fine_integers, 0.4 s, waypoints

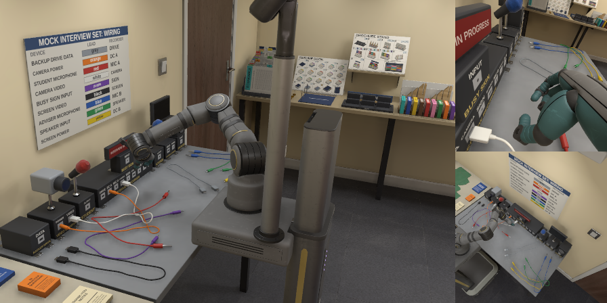R 546 -145 115, 50 -14 -86, -28 -96 -1, 14, tips 14 21 90, 14 59 91, 5 36 62. Base. Camera -300 1220 806, 31 -88 -36, -94 -35 4
54592,-14463,11509,29305,-4276,8180,1407,1401,2078,9037,1421,5857,9112,476,3632,6195,0,0,0

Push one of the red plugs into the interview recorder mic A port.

50022,-15156,10812,26259,-10800,7471,1367,1409,2060,9037,1422,5859,9107,473,3634,6206,11,-3,0
